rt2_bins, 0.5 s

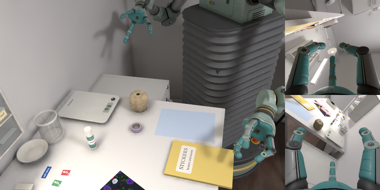R 431 -187 326, 65 71 -27, 76 -64 13, 142, tips 0 -82 147, 71 41 147, -71 41 147. L 434 530 210, 88 47 -4, -46 86 -22, 43, tips 0 29 147, 25 -15 146, -26 -14 147. Camera 872 837 811, -32 -72 -61, -88 47 -9

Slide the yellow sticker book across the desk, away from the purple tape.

0 128 128 128 128 128 128 0 128 128 128 128 128 128 128 128 128 119 135 102 193 149 102 178 128 128 128 128 128 128 128 128 128
